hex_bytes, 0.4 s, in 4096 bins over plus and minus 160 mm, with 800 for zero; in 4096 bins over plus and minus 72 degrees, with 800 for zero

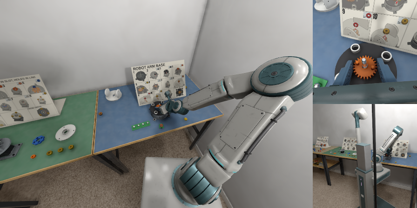R 24 570 491, -48 64 59, 77 0 64, 51. Base. Head 2 48. Camera 643, 0 74 67, 100 0 0

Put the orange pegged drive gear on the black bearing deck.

7F980480A800800800677800800800800800
